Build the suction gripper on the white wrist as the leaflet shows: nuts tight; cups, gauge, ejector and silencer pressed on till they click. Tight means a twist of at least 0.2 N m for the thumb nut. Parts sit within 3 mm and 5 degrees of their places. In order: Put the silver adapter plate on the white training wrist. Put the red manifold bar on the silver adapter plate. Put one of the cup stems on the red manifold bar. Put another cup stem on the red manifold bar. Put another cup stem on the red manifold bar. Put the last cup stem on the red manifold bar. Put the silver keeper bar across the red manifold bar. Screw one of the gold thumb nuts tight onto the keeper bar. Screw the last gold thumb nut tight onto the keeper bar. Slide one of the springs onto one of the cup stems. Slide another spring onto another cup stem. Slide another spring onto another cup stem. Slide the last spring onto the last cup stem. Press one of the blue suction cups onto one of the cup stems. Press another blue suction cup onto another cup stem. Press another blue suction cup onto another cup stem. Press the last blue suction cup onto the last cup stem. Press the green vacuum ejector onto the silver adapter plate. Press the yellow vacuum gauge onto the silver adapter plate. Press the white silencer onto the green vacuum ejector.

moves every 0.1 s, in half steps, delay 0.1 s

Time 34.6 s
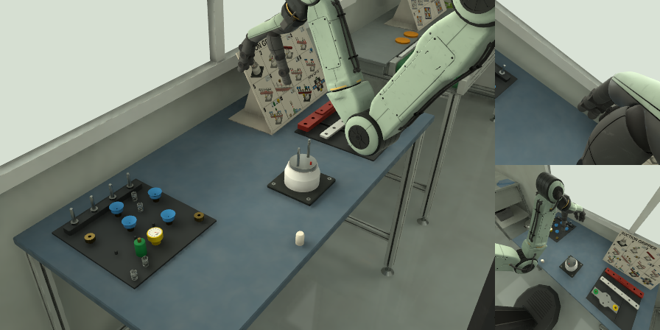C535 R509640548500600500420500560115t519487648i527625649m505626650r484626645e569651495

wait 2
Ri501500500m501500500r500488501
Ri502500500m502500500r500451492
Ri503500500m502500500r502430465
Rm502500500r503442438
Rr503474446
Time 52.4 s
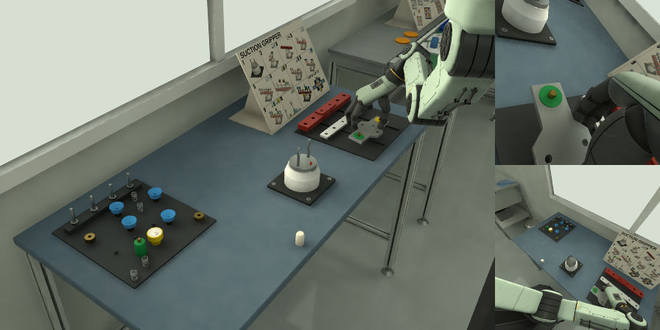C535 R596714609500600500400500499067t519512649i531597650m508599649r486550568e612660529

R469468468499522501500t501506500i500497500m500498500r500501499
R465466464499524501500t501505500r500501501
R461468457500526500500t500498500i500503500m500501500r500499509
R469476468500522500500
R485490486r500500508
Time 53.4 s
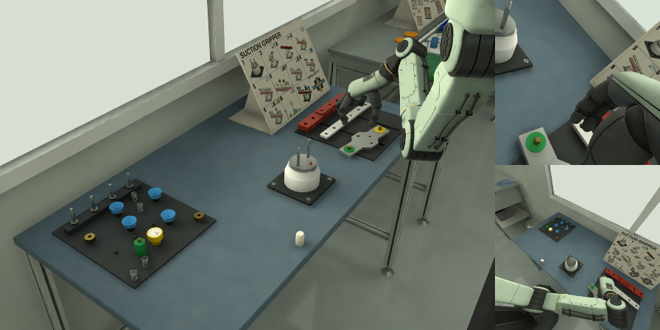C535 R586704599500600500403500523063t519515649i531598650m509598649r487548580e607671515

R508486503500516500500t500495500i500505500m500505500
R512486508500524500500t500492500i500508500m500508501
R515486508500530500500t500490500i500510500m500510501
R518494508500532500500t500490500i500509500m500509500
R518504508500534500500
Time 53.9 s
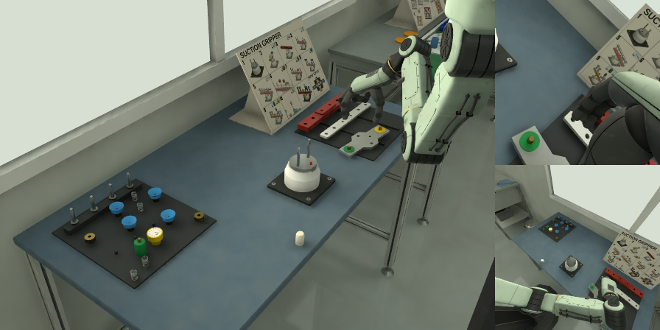C535 R589701601500600500410500543083t519506649i531607650m509607650r487548580e608673512

R516518509501534499500
R514530509501532499500
R512536508501530499500
R511536506500524500500
R508534503501518501500
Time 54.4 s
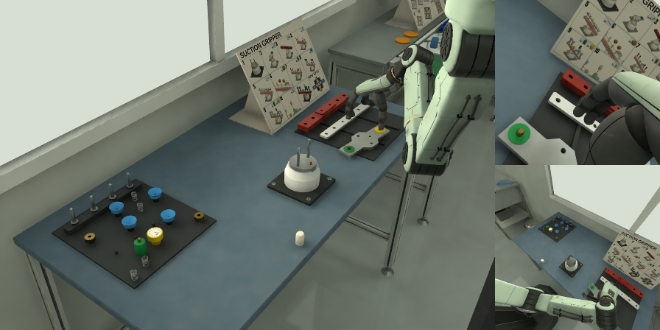C535 R593708603500600499427500568092t519500649i531611650m509611650r487548580e607677505

R507530502501512499500
R503518500
hold
hold
hold
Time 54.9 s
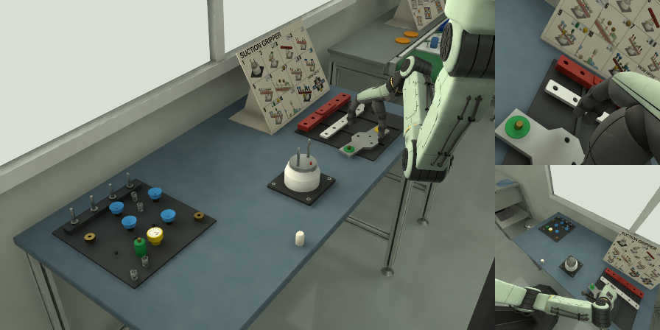C535 R594713604500600500432500573092t519500649i531611650m509611650r487548580e607678503

R496520498510500496500
R495542497517502493500
R496552496512502492500
R500550497504500496500i500499500m500498500
R500536500t500504500i500496500m500495500
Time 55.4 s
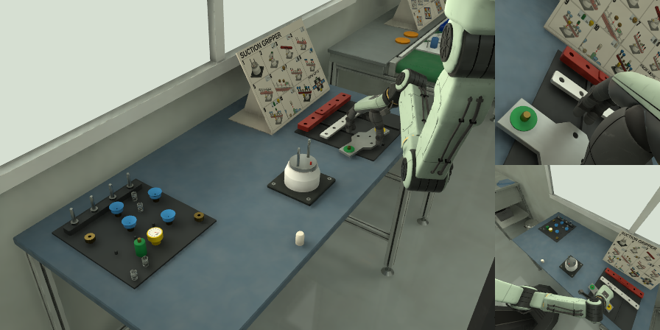C535 R594723604505600508433497574092t519500649i531611650m509611650r487548580e605681496

R500522500t500507500i500492500m500492500
Rt500510500i500490500m500490500
Rt500510500i500501500m499500500
Rt501506500i500498500m500498499r500500499
Rt502521500i499490500m500490499r500500497
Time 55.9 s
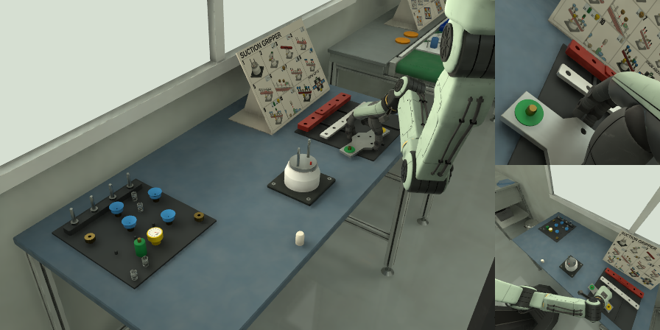C535 R594726603505600508432497574081t519506649i531607650m508606650r487548580e605682496

Rt502535497i499480499m500481497r500500496
Rt503540495i499480499m499480497r500500496
Rt503542494i499479498m499479496r500500497
Rr500500497
Rr500500497
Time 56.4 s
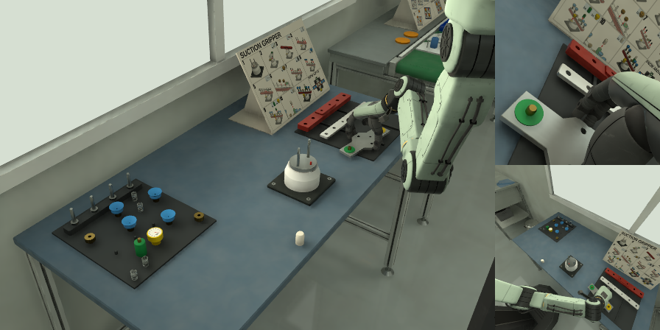C535 R594726604505600508433498574078t519507649i531604650m508603650r487548574e605682496

R500498500r500501497
R500492500500500503500r500501497
R500486500497500503500
R500478500496500504500r500501497
R500474500496500504500
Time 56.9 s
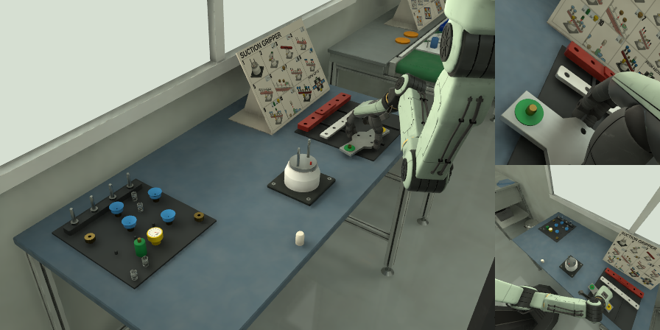C535 R594723603503600506433498574078t519507649i531604650m508603650r487550569e605681497

R500470500494500502500
R500470500493500504500r500502499
R500474500
R499484499497500503500
hold
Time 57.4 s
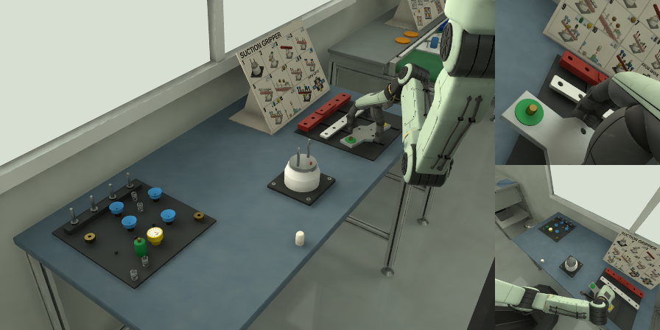C535 R593717603500600501433499574078t519507649i531604650m508603650r486552567e606679500

hold
hold
hold
R501490499e501490501
R501474499e501476501
R500460500e500464503
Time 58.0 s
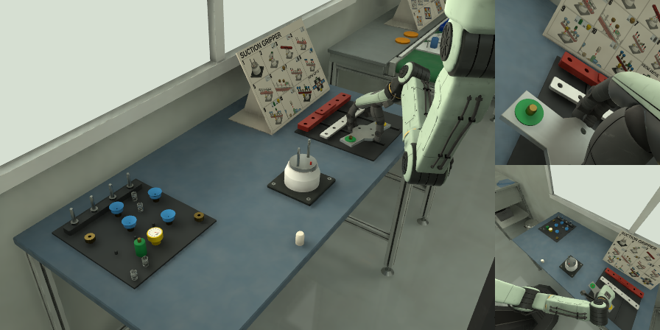C535 R593716603500600501433499574078t519507649i531604650m508603650r486552567e606677501

R500450500e500458503
R499448499e500456503
R500450500e500456503
R500456500e500458503
R500458500e501460501
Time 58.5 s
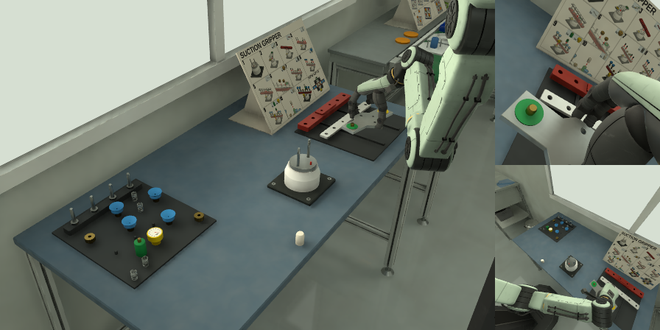C535 R593703603500600501433499574078t519507649i531604650m508603650r486552567e606665501

R499460499e500460500
R499458499e500458500
R501464499e500458500
R501476499e500468500
hold
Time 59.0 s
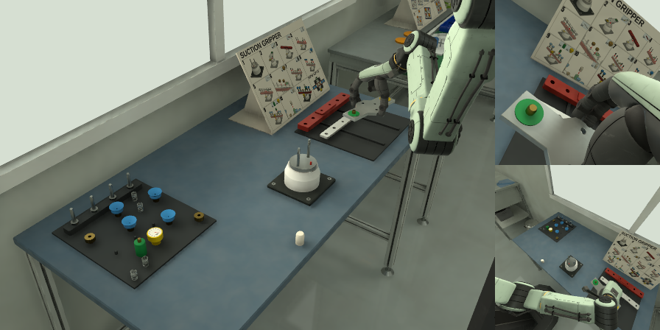C535 R594693603500600501433499574078t519507649i531604650m508603650r486552567e606655501

hold
hold
hold
R487486488500508500500
R472476474500518500500
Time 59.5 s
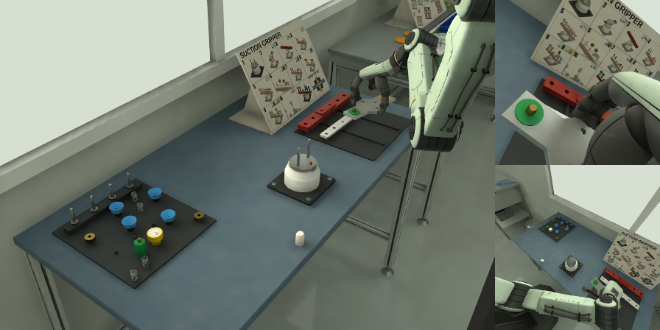C535 R593692603500600501433499574078t519507649i531604650m508603650r486552567e606655499

R460468461500526500500
R450462453501532499500
R448462450500536500500
R446464449500536500500
R445468450499536499500
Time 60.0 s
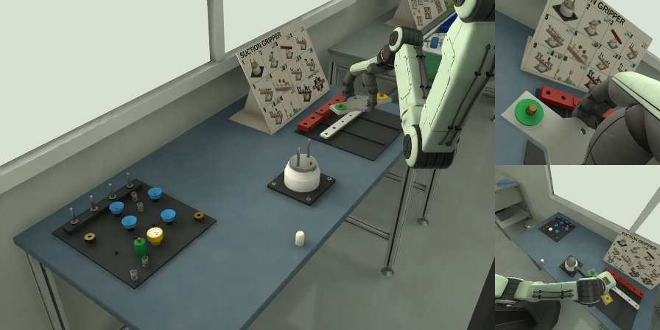C535 R581683591500600501458499591078t519507649i531604650m508603650r486552567e599660485

R446472451499536499500
R446478451500536500500
R446482449499536501500
R446488449499536501500
R445494450499536499500
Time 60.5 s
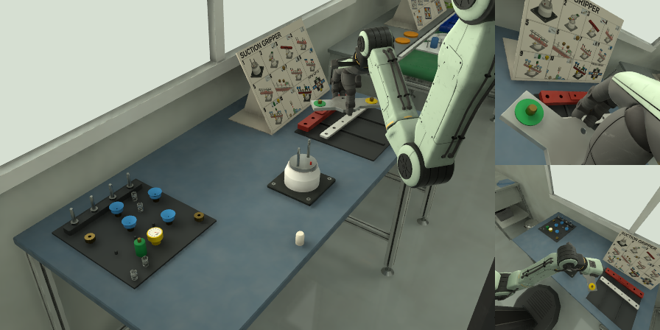C535 R566677577501600501492499600078t519507649i531604650m508603650r486552567e595662475

R445500450499536499500
R445504450499536501500
R448508450499536501500
R448512450497536500500
R446516451497536500500
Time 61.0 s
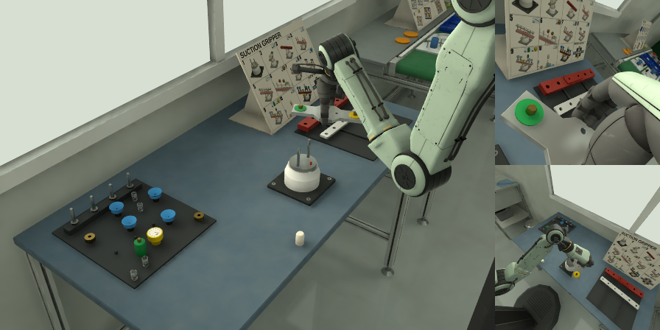C535 R551678563501600501528499596078t519507649i531604650m508603650r486552567e591662472

R446522451497536500500
R453528459497532500500
R462532467497524500500
R479530479497514500500
R489522491499506501500
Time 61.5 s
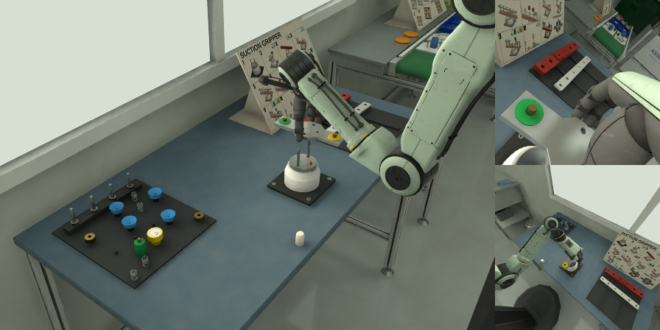C535 R538686552502600500554499584078t519507649i531604650m508603650r486552567e585662472

R497512497
hold
hold
hold
R497506500499500501500
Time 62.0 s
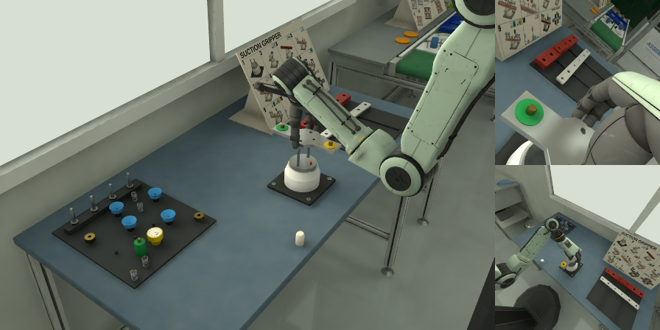C535 R538688551501600499556500583078t519507649i531604650m508603650r486552567e585662472

R494516500497502500500
R496516501
R499510501
R500508500
R501510499
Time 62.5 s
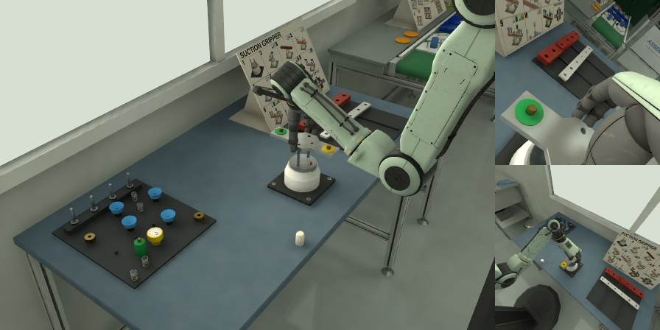C535 R537692551501600498556501583078t519507649i531604650m508603650r486552567e585662472

hold
R500500500
hold
hold
R500514500
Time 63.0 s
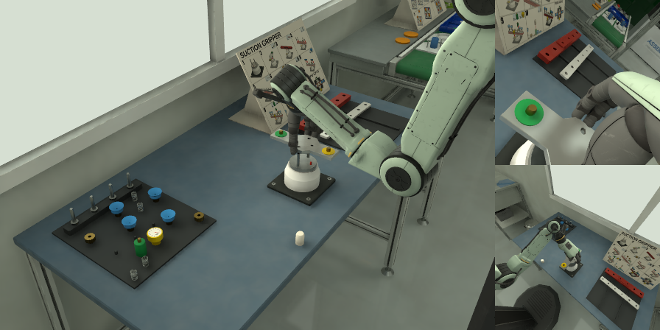C535 R537694551501600498556501583078t519507649i531604650m508603650r486552567e585662472

R500530500
R500536500
R500534500
R499534499
R499532499t502542493i498479498
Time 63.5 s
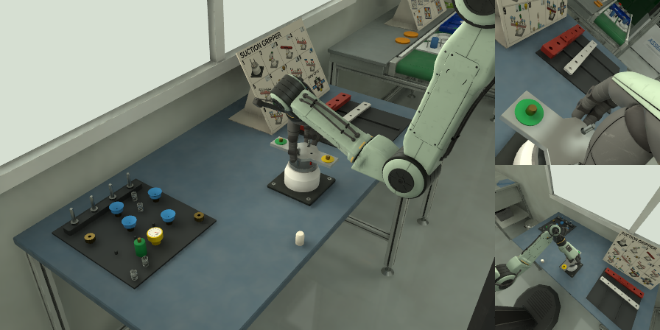C535 R537702551501600498556501583078t519507649i531604650m508603650r486552567e587662470

R500522500
R500510500
R500502500
hold
R500498500
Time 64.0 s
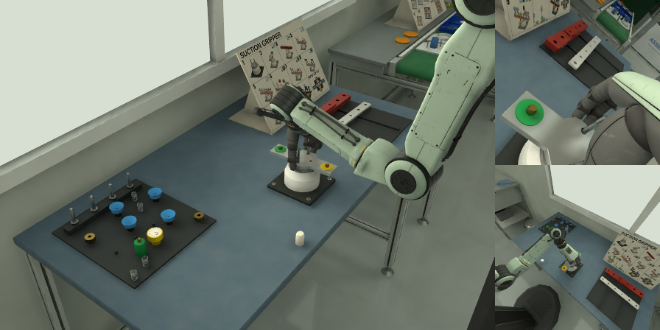C535 R537707551501600498556501583078t519507649i530604650m508603650r486552567e588662470

hold
R500500500t501531497i499484499m500485498
R500498500t500511500i500495500m500495500
Rt500499500i500501500m500501500
R500496500
Ri500501500
Rt501500500m500501500
Rt500498500i500503500m500503500
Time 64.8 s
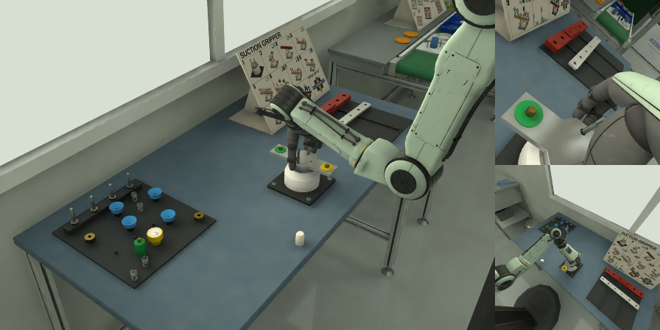C535 R537707551501600498556501583083t519504649i530606650m508605650r486552567e588662470

Rt500495500i500507500m500507500r500498503
Rt500496500i500505500m500505500r500497507
Rt500499500i500502500r500497508
R500494500r500499507
R500474500r500500505
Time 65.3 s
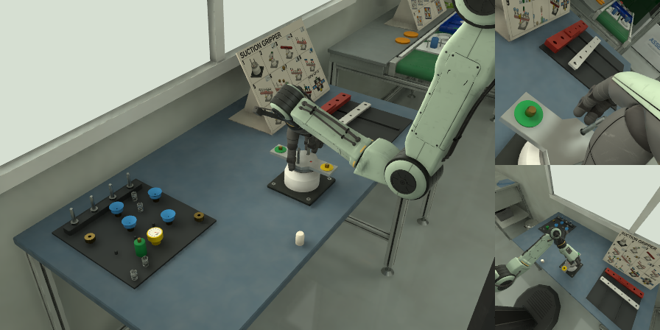C535 R537706551501600498556501583092t519500649i530611650m508611650r487549576e588662470

R500450500t501502500i500498500m500498500r500500504
R500426500t501505500i500495500m500495500
R501412504500498500500t500508500i501492500m500492500
R508420527500488500500t500510500i501490500m500490500
R517438552500478500500t500511500i500489500m500489500
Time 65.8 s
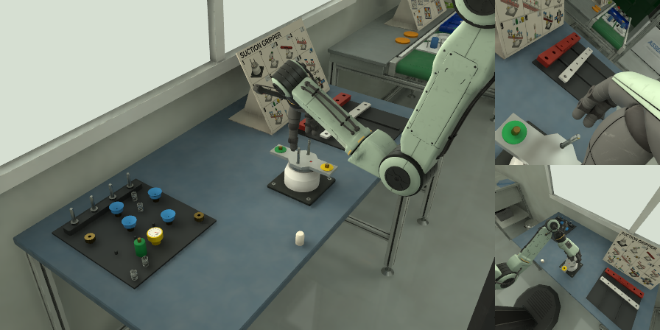C535 R538687554501600499553501585075t519508649i531603650m508603650r487549580e584661473

R524456572500470500500t500510500i500495500m500495500
R529472587500466500500t500503500i500495500m500495500
R530482591500464500500t500503500
R530488591503462500500
R530494591503462500500t501512499i499494500m500494499r500500497
